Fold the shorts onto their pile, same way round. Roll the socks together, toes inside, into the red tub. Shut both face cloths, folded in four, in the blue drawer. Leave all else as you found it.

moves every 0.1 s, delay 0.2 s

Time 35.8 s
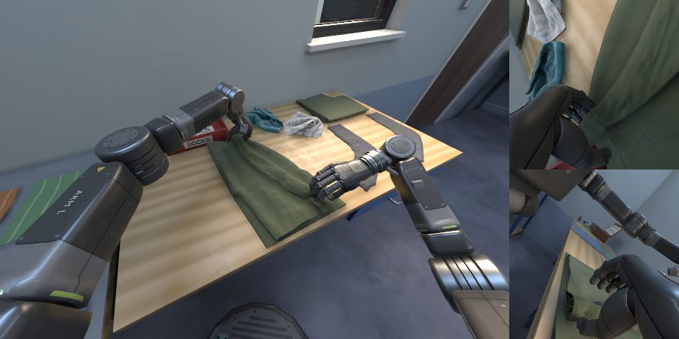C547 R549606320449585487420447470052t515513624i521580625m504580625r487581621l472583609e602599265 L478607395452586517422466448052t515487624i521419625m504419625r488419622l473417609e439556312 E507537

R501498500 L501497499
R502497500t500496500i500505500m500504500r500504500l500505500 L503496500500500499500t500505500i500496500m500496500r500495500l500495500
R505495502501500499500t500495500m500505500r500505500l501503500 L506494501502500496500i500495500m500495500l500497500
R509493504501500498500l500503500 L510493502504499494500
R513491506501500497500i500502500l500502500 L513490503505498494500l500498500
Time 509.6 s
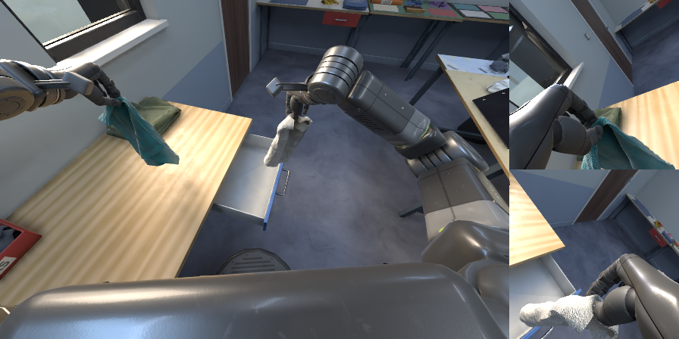C556 R527586356499599510488490599000t505541623i518553625m504559627r487551622l472550609e600572304 L412565345498593538505538408000t517454622i516440626m504443625r487450622l472447609e363549246 E497555

R483509506500506501500
R486508505500506501500
R488509504500505500500
R489509503501504500500
R490510502501504500500
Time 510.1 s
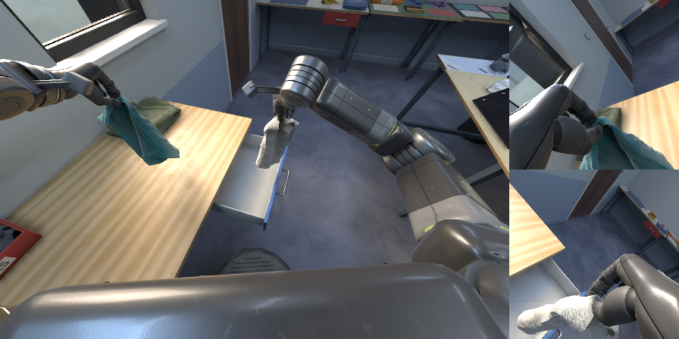C556 R518590360500599510498490599000t505541622i518553625m504559627r487551622l472550609e590575309 L413565345498593538505538408000t517454622i516440626m504443625r487450622l472447609e364549246 E497555

R491511502500503500500
R491512503500503500500
R491513502500503500500
R491515502500503500500e491504502
R492516502500503501500
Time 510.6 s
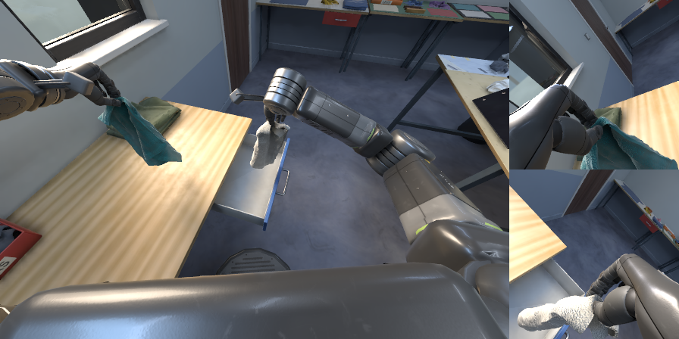C556 R512596361501599511504489599000t505541622i518553625m504559627r487551622l472550609e583578311 L413565345498593538505538408000t517454622i516440626m504443625r487450622l472447609e364549246 E497555

R492516502501503500500
R493517501501504500500
R493518501500503500500
R495519501500503501500
R495519501500503500500
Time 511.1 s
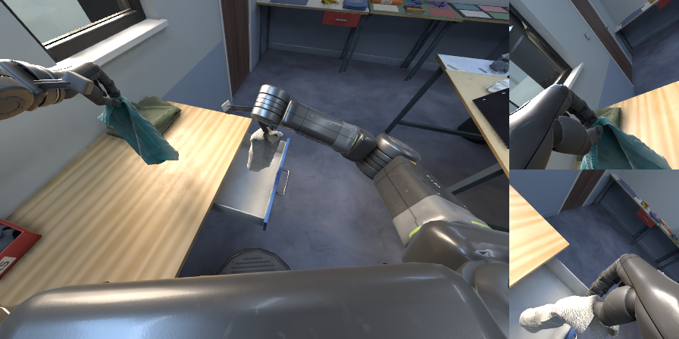C556 R507606363501599510510489599000t505541622i518553625m504559627r487551622l472550609e578582311 L413565345498593538505538408000t517454622i516440626m504443625r487450622l472447609e364549246 E497555

R496520501500504500500
R497521501500503500500
R499522500501503500500
R499521499501503500500
R500514499
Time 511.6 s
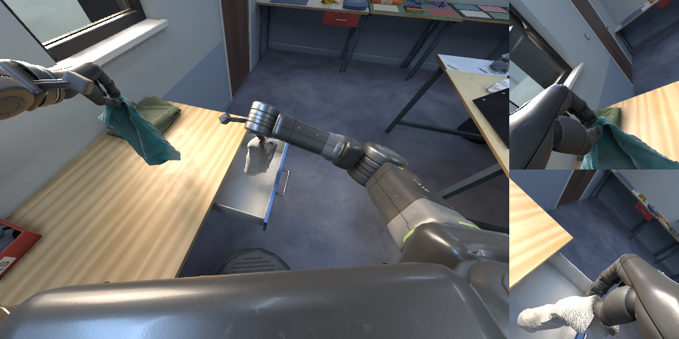C556 R505616364502599510514490598000t505541622i518552625m504559627r487551622l472550609e575586310 L413565345498593538505538408000t517454622i516440626m504443625r487450622l472447609e364549246 E497555

R501504499500501501500
hold
hold
R501499499
hold
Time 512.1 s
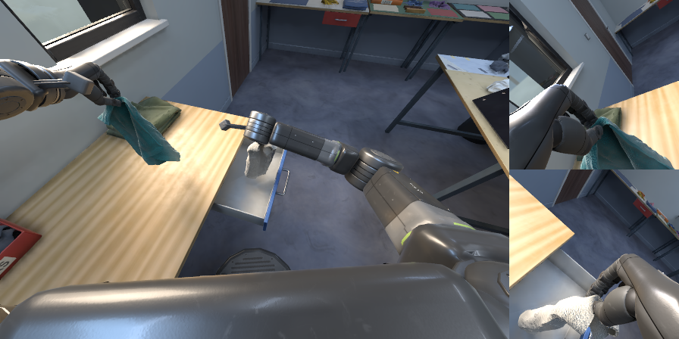C556 R505621364501599510516489598000t505541622i518552625m504559627r487551622l472550609e574589308 L413565345498593538505538408000t517454622i516440626m504443625r487450622l472447609e364549246 E497555

hold
R502499500
hold
hold
hold
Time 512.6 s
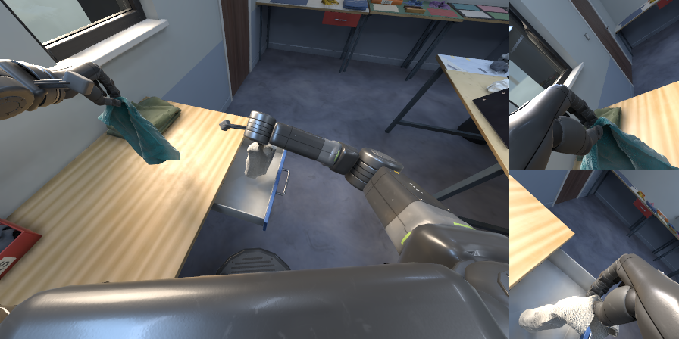C556 R505621364502599510516489598000t505541622i518552625m504559627r487551622l472550609e574589308 L413565345498593538505538408000t517454622i516440626m504443625r487450622l472447609e364549246 E497555

hold
hold
hold
hold
R501505499500501500500e499499500
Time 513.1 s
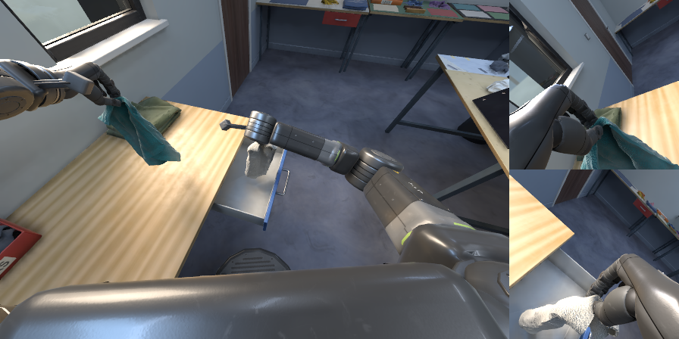C556 R505621364501599510516489598000t505541622i518552625m504559627r487551622l472550609e574589308 L413565345498593538505538408000t517454622i516440626m504443625r487450622l472447609e364549246 E497555

R501512500501502500500e498502499
R501515501
R500515501501502500500
R500512502
R501512502501502500500
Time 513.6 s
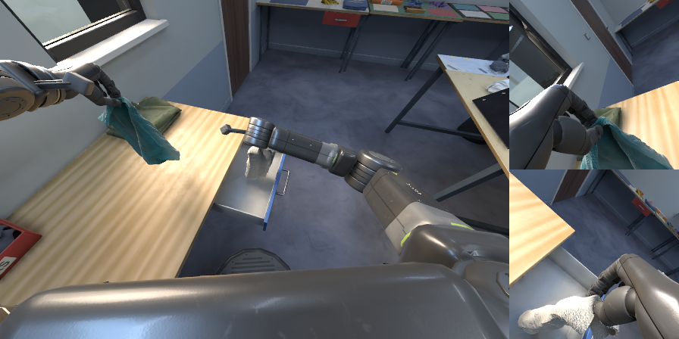C556 R505626364502599511518489598000t505541622i518552625m504559627r487551622l472550609e574590308 L413565345498593538505538408000t517454622i516440626m504443625r487450622l472447609e364549246 E497555

R502510503
R502509504501501500500
R503508506501501500500
R503508507502501500500
R504507509
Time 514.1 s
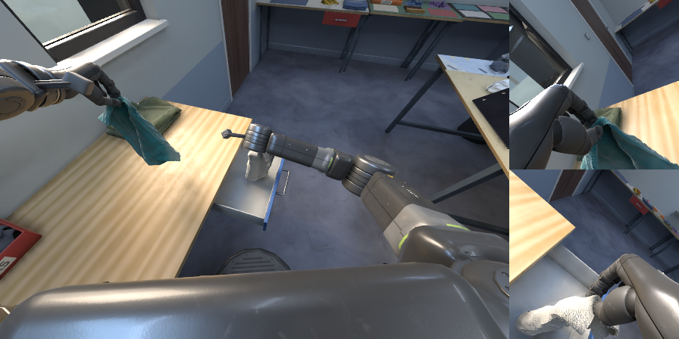C556 R505632367503599512520487597000t505541622i518552625m504559627r487551622l472550609e573593307 L413565345498593538505538408000t517454622i516440626m504443625r487450622l472447609e364549246 E497555

R504506510
R505506512501501500500
R505506512
R505507511501501500500
R505507511
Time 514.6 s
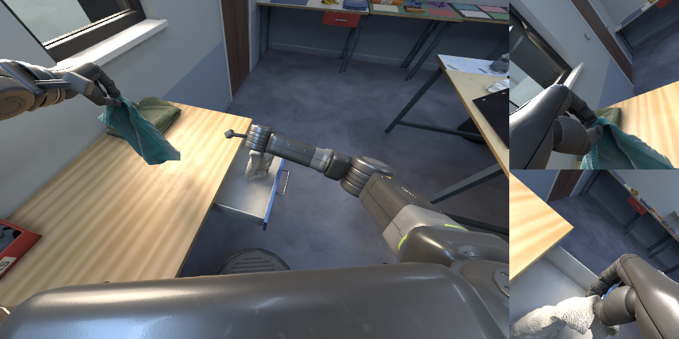C556 R507637372503599514521486597000t505541622i518552625m504559627r487552622l472550609e572594306 L413565345498593538505538408000t517454622i516440626m504443625r487450622l472447609e364549246 E497555

R504507511502500500500
R504507512
R504508512e496498502
R505508512501501500500e496497503
R505508512502501500500
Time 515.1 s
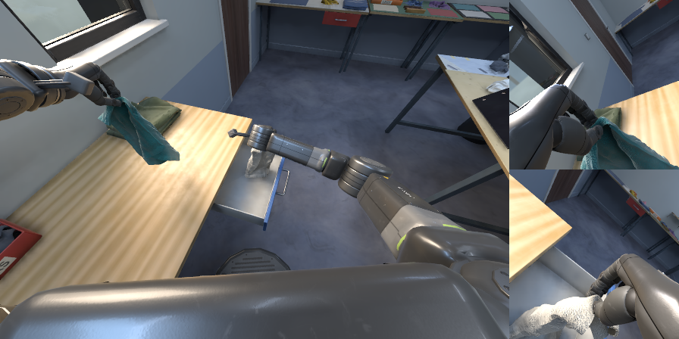C556 R509641379503599516521484596000t505541622i518552625m504559627r487552622l472550609e571594306 L413565345498593538505538408000t517454622i516440626m504443625r487450622l472447609e364549246 E497555

R504509512
R504509512501500500500
R505509512501500499500
R505508512
R504508512502500500500
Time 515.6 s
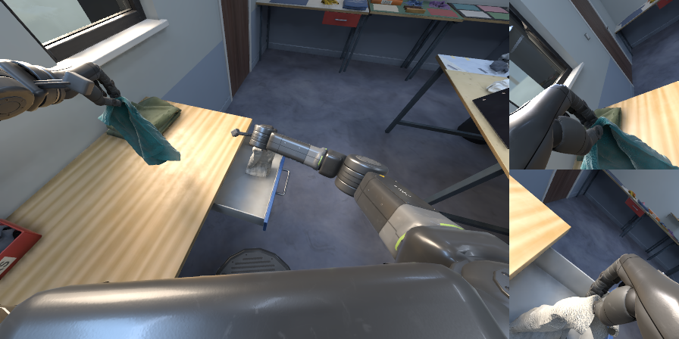C556 R510646385504598517522482596000t505541622i518552625m504559627r487552622l472550609e569594307 L413565345498593538505538408000t517454622i516440626m504443625r487450622l472447609e364549246 E497555

R504508511
R505509510
R505508510501500500500
R505508510
R504508510502500500500
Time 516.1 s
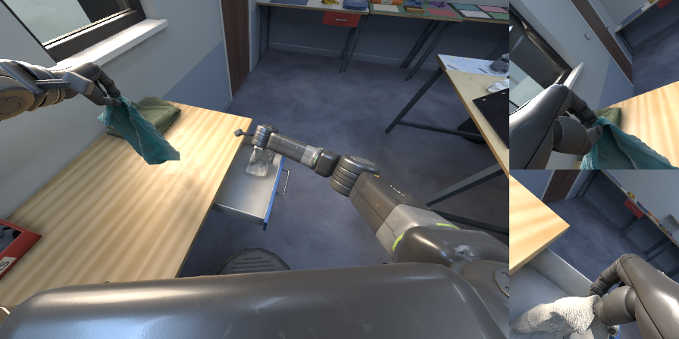C556 R512651391504598519521481596000t505541622i518552625m504559627r487552622l472550609e565594307 L413565345498593538505538408000t517454622i516440626m504443625r487450622l472447609e364549246 E497555

R504508510
R504508509501499500500
R504508510501499500500
R505508510
R504508509
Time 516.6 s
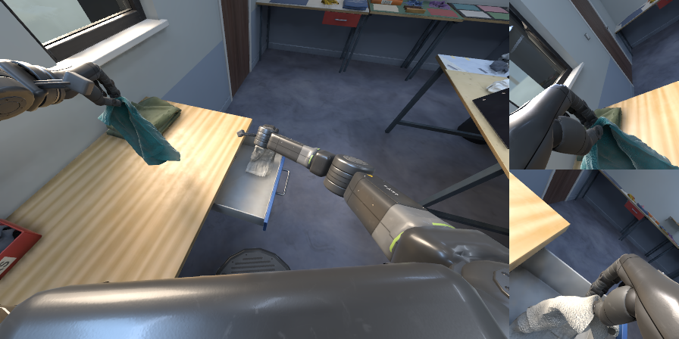C556 R514656397504598520520479596000t505541622i518552625m504559627r487552622l472550609e561594307 L413565345498593538505538408000t517454622i516440626m504443625r487450622l472447609e364549246 E497555

R504508509502500500500
R504507508
R503504504
R502500501
hold
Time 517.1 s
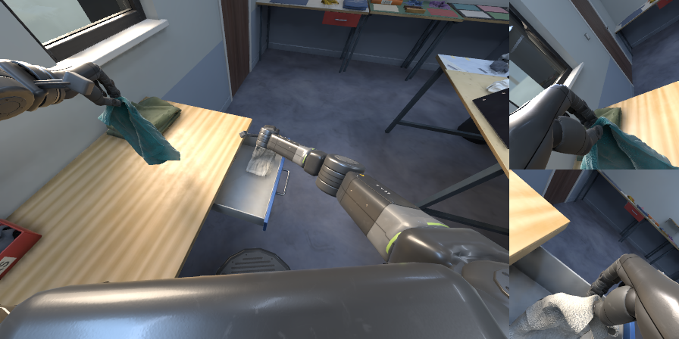C556 R516661402504597522520478595000t505541622i518552625m504559627r487552622l472550609e556594308 L413565345498593538505538408000t517454622i516440626m504443625r487450622l472447609e364549246 E497555

hold
R501503504
R502506507
R502507507
R502507505
R502506502
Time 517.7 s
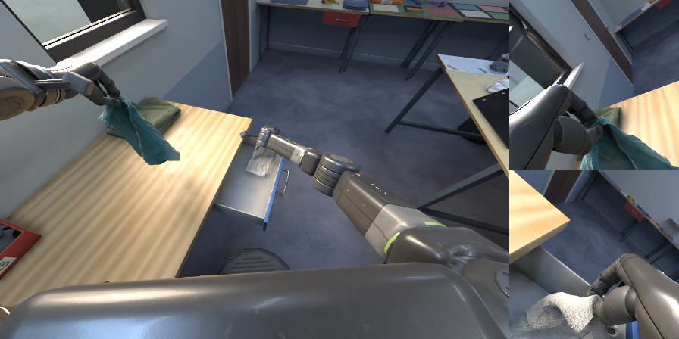C556 R516662404504597522520478595000t505541622i518552625m504559627r487552622l472550609e552594308 L413565345498593538505538408000t517454622i516440626m504443625r487450622l472447609e364549246 E497555

R501504499
R501504496500500500500
R499503493499499500500
R498502489
R497501486499500500500
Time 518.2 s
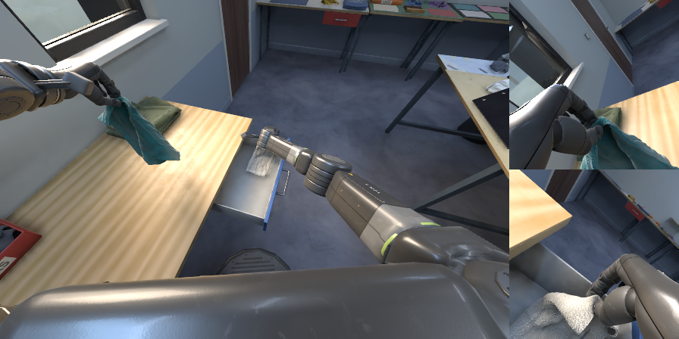C556 R517666405504597522520478595000t505541622i518552625m504559627r487552622l472550609e547593308 L413565345498593538505538408000t517454622i516440626m504443625r487450622l472447609e364549246 E497555

R496502484498500501500
R496502484498499501500
R496503485e511503498
R496503485499499500500
R496503486
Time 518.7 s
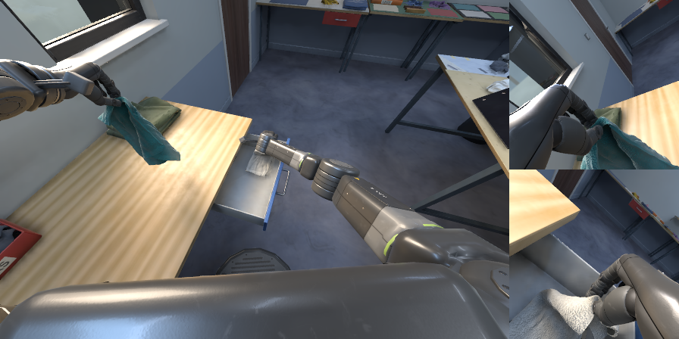C556 R514667398504598519518481596000t505541622i518552625m504559627r487552622l472550609e554597306 L413565345498593538505538408000t517454622i516440626m504443625r487450622l472447609e364549246 E497555

R497504486498500501500
R496504486
R496503486498500500500
R496504487499499500500
R497505488499499500500
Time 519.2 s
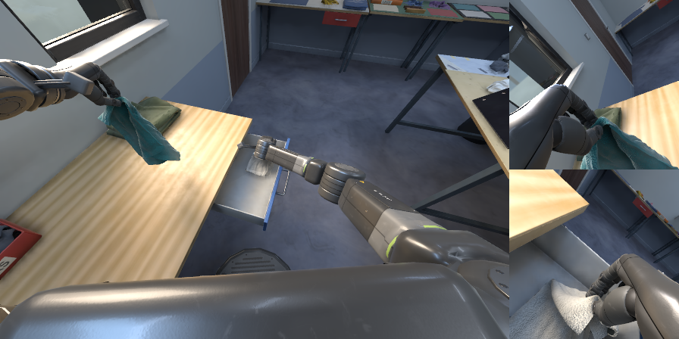C556 R512670391503599517518483597000t505541622i518552625m504559627r487552622l472550609e558599304 L413565345498593538505538408000t517454622i516440626m504443625r487450622l472447609e364549246 E497555

R498505489
R498504490499500501500
R498504490
R498505490499500500500
R498505490499499500500
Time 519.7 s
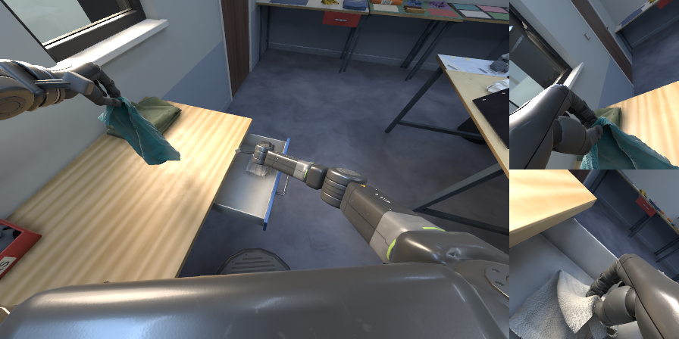C556 R510672385503599515516485597000t505541622i518552625m504559627r487552622l472550609e560601302 L413565345498593538505538408000t517454622i516440626m504443625r487450622l472447609e364549246 E497555

R497505491
R498505492499500500500
R498506492499500500500
R499506493499499500500
R499505493499499501500
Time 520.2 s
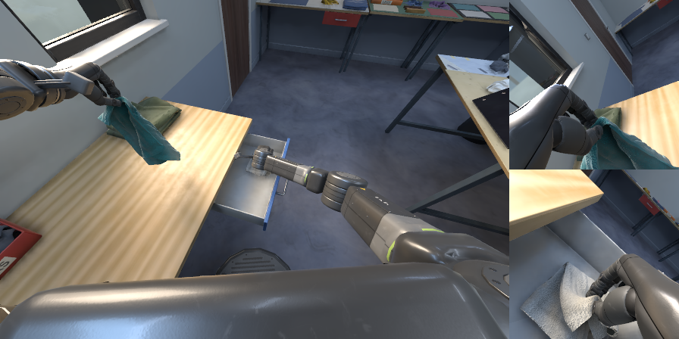C556 R509675381502599513516486598000t505541622i518552625m504559627r487552622l472550609e560603301 L413565345498593538505538408000t517454622i516440626m504443625r487450622l472447609e364549246 E497555

R500502496
R501500498
hold
hold
R499505499499500500500
R497512498
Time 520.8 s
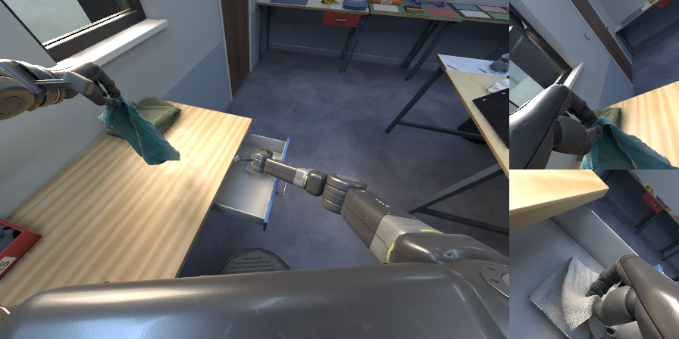C556 R508678379502599512515488598000t505541622i518552625m504559627r487551622l472550609e560604300 L413565345498593538505538408000t517454622i516440626m504443625r487450622l472447609e364549246 E497555

R496514497498500500500
R497512497
R498510498498501500500
R499509498
R500506499498500501500
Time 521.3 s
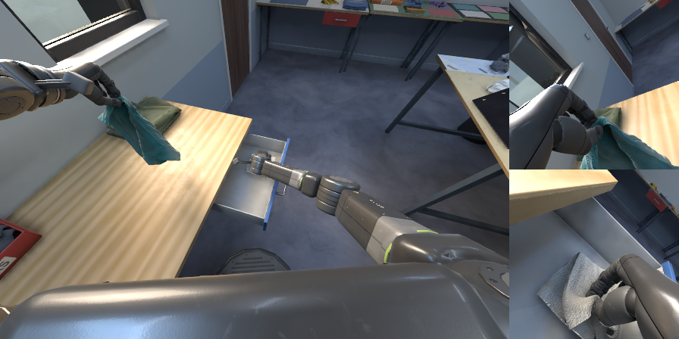C556 R506683378502600510514490598000t505541622i518552625m504559627r487551622l472550609e556605299 L413565345498593538505538408000t517454622i516440626m504443625r487450622l472447609e364549246 E497555

R500504499i501483492
Rt513524490i501488494m501488494r501497498l500502500
Rt511509498i501497499m500494497r501502499l500505500
Rt509497502i500504501m500497498r500506500l501505499
Rt510495502i501505501m500498498r500506500l500508500
